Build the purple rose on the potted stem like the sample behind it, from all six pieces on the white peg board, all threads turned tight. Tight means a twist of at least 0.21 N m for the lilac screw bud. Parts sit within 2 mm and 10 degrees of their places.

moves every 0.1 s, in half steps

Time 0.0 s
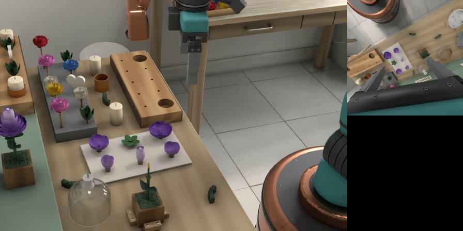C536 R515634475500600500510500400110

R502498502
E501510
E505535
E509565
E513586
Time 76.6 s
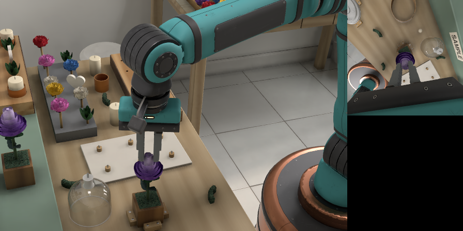C536 R497669443500600500401500510018

R502496502500634500500
R500496502500616500500
R501496502500574500500
hold
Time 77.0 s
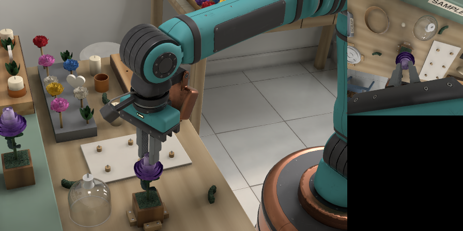C536 R497669443500600500426500567018

hold
hold
R503496503500500500510
hold
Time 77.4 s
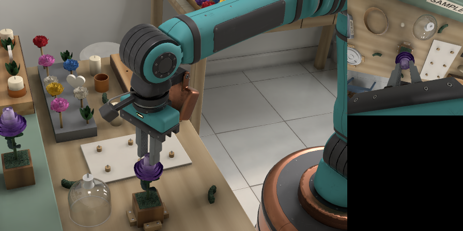C536 R497669443500600500426500568028

hold
hold
R501498501499496501500
R501498501499462501500
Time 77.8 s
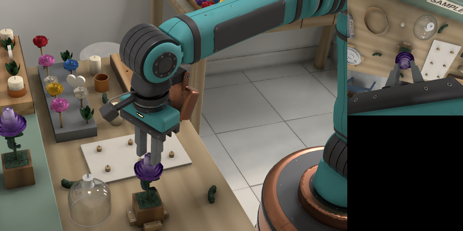C536 R497669443500600500425500566028

R501498501500418500500
R501496502500382500500
R501496502500368500500
R503496503500366500500
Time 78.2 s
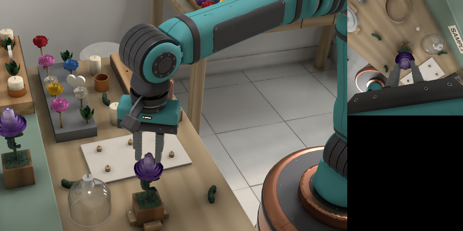C536 R497669443501600500400501502028

R502496504500366502500
R502498502500366502500
R501498502499366502500
R502498501500366500500
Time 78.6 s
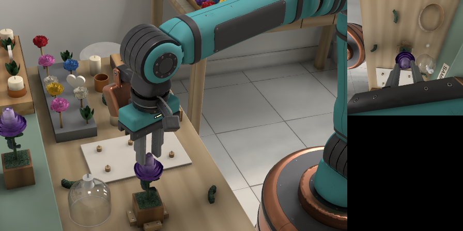C536 R497669443500600500432500427028

R502496501500366500500
R501496502500366500500
R502496504498366501500
R503496503498368500500
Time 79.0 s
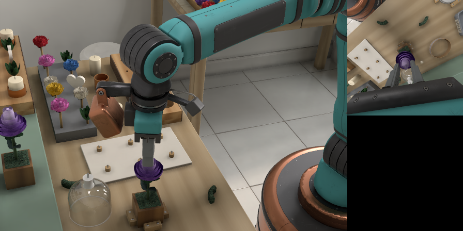C536 R497669443500600500509500400028

R502496502500368500500
R502498502500366500500
R502498501500366500500
R502498504500366500500
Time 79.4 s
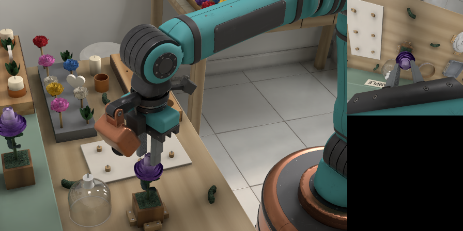C536 R497669443500600500580500440028

R503496503500366500500
R501496502500366500500
R501496502500366500500
R502498502500366500500
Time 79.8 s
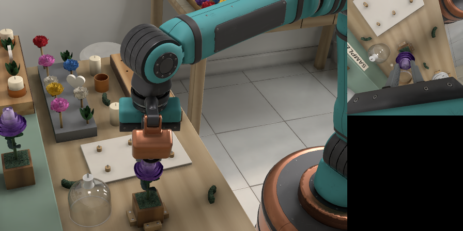C536 R497669443500600500598500519028

R502498502500366500500
R501496502500366500500
R501496503501366498500
R502496501501368498500
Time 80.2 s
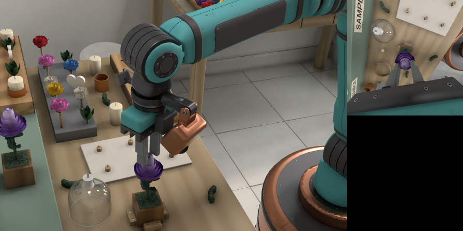C536 R497669443500600500551500586028

R501498502500370500500
R503498501500404500500
R503496503500448500500
hold
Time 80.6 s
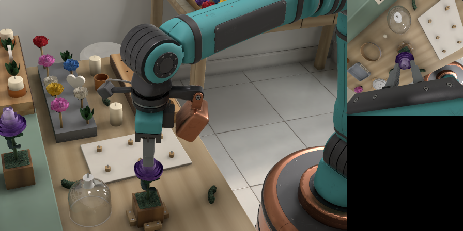C536 R497669443500600500501500600028

R502496502500498500472
hold
hold
hold
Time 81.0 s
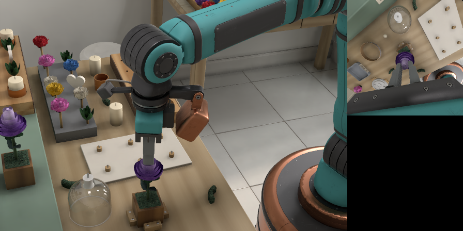C536 R497669443500600500500500600018

hold
hold
R502498502498544500500
R502498502498586500500
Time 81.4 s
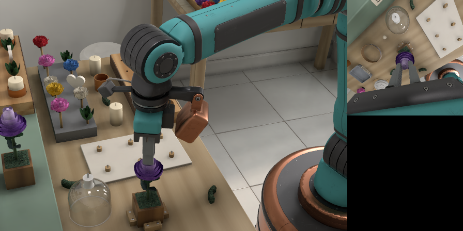C536 R497669443500600500514500599018

R500498502498616500500
R500498502500620500500
R501498502498622501500
R501498502498622501500
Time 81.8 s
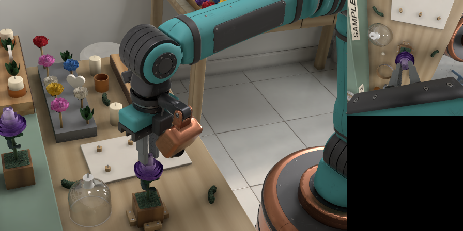C536 R497669443500600500578499562018

R501498501499622501500
R501498503499622502500
R501498503499622502500
R502498502500620502500
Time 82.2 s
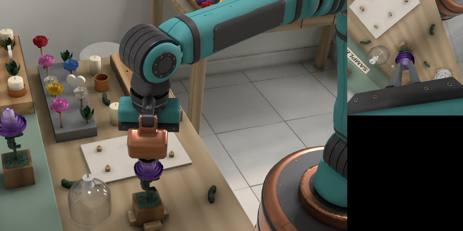C536 R497669443501600500600499491018

R502498502500620502500
R500498502500622502500
R501498502501622502500
R501498502501622502500
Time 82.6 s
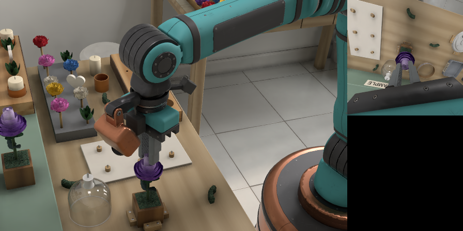C536 R497669443501600500566499425018

R500498503501622501500
R500498503502622501500
R501498503502622501500
R501498502502622500500
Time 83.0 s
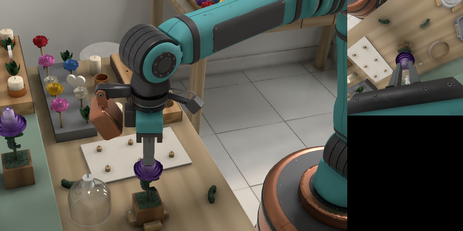C536 R497669443501600499496499400018

R502498504502622502500
R503498504502622500500
R501498504502620499500
R502498503502616499500
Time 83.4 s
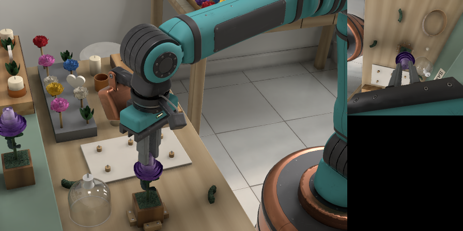C536 R497669443500600499428499430018

R503498503502592499500
R503498503500564500500
R503498502501544498500
R501498503501538498500
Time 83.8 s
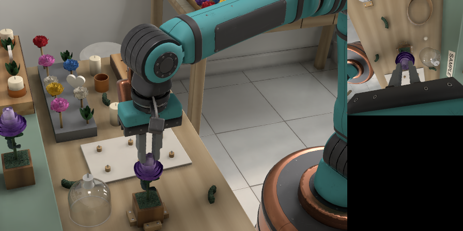C536 R497669443500600499406499465018

R501498503501536498500
R501498503500536500500
R503498503500536500500
R502498502500536500500
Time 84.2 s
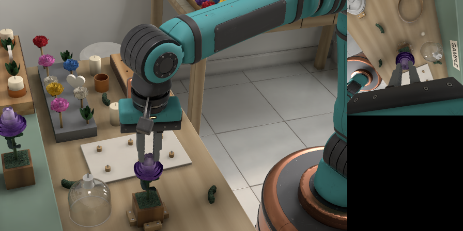C536 R497669443500600500401500486018

R502498502500530500500
R502498502500522500500
R502498502500514500500
R502498502500512500500
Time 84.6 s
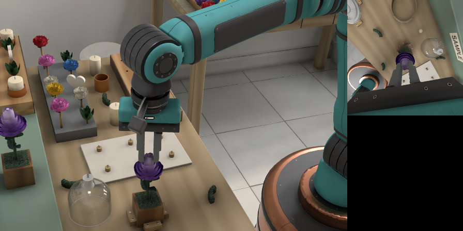C536 R497669443500600500400500500017

R502498502500512500500
R502498504500514500500
R502498504500520500500
R502498504500528500500
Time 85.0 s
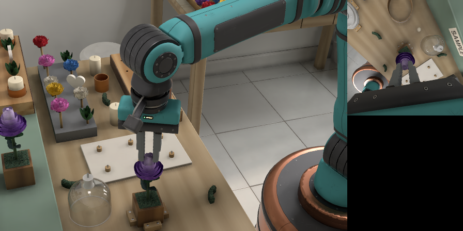C536 R497669443500600500400500510017

R502498502500534500500
R502498502500538500500
R500498502500538500500
R500498502500536500500
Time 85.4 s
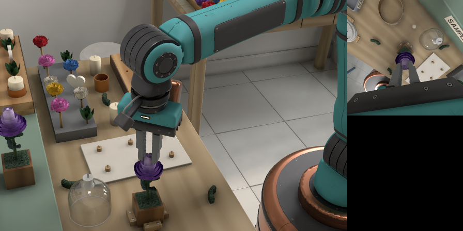C536 R497669443500600500405500531017

R501498502500530500500
R501498502500522500500
R501496502500496500500
hold
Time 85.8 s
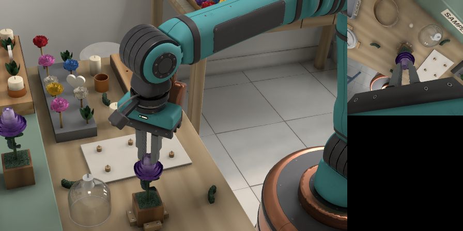C536 R497669443501600500408500538017

hold
hold
hold
R503496503498500501519
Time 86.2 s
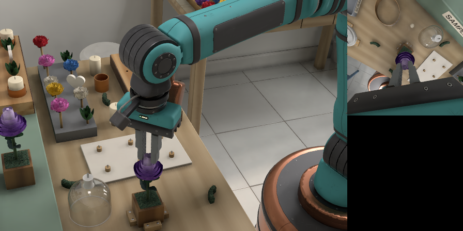C536 R497669443500600500407500536019

hold
hold
R501498502
R501494502
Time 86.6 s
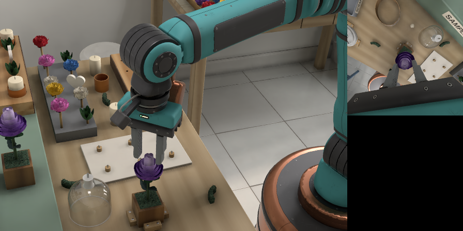C536 R497669443500600500407500536036

R501474502
R503448501
R503418501
R503406503
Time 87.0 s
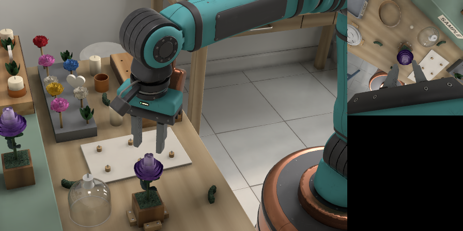C536 R497659443500600500407500536036

R503414503
R501436504
R501464504
R501484502
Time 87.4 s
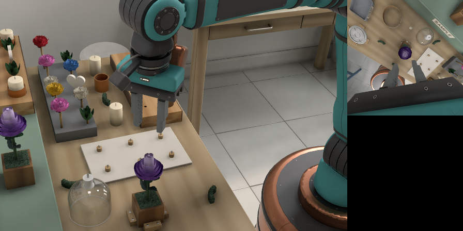C536 R497649444500600500407500536036

hold
hold
hold
hold
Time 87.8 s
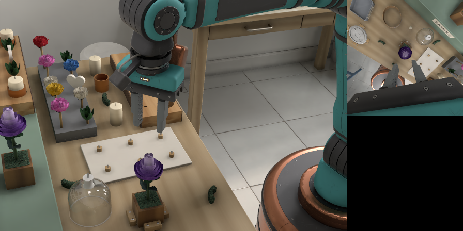C536 R497649443500600500407500536036

hold
hold
hold
hold
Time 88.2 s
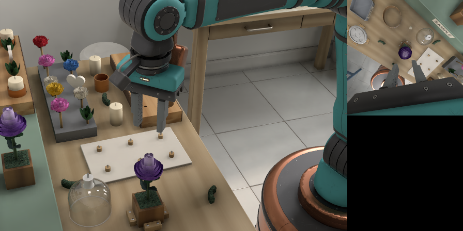C536 R497649443500600500407500536036

done
